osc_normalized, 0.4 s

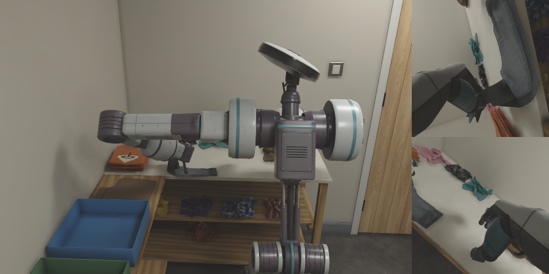R 523 139 930, 0 0 -100, 98 21 0, 70, tips 21 13 153, 30 103 154, 6 104 154. L 558 535 893, 54 74 -40, -81 59 -1, 0, tips 22 -44 154, 30 -64 155, 8 -63 156. Base. Camera -1295 239 1815, 91 6 -41, 6 -100 0

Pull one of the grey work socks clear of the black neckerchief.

[0.000, 0.000, 0.000, 0.000, 0.000, 0.000, -0.19, 0.000, 0.000, 0.000, 0.000, 0.000, 0.000, 0.000, 0.000, 0.000, -0.065, -0.111, -0.089, 0.126, -0.082, 0.117, 0.99, 0.000, 0.000, 0.000, 0.000, 0.000, 0.000, 0.000, 0.000, 0.000, 0.000, 0.000, 0.000]
